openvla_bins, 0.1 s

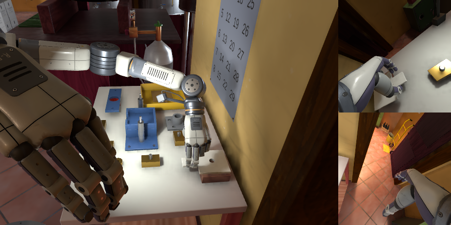R -107 64 257, -3 83 56, 92 23 -30, 96, tips 15 -12 123, 21 106 124, 4 106 125, -13 107 122, -28 104 102. L 64 141 757, -3 83 56, -8 -56 82, 47, tips 15 -16 124, 23 -77 125, 6 -78 125, -10 -40 66, -21 -39 60. Base. Camera 598, 3 -83 -56

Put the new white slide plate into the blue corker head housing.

128 128 128 128 128 128 255 128 128 128 128 128 128 128 128 128 128 128 128 128 128 128 129 132 131 128 128 128 124 128 128 128 128 128 128 128 128 128 128 128 128 128 128 128 128 128 128
